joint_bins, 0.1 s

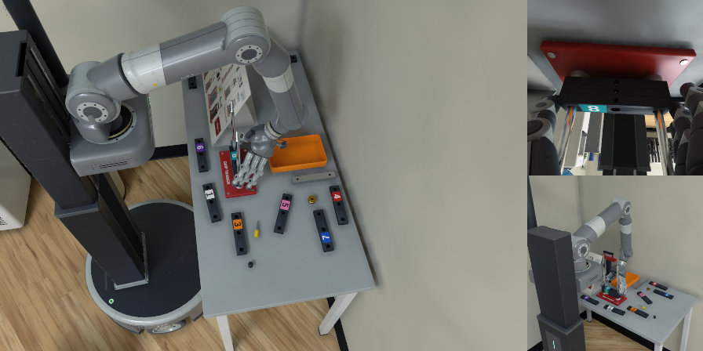R joints 6 64 11 99 -26 65 84, 411 38 816, -61 4 -79, -6 -100 0, 152, tips 0 -89 177, 30 95 176, 0 87 179, -30 95 176. Torso joints 874. Base. Camera 276 -772 1981, 15 53 -84, 97 -23 3

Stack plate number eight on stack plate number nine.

128 128 128 128 128 129 128 255 128 127 128 128 137 123 128 129 128 128 137 123 128 128 128 128
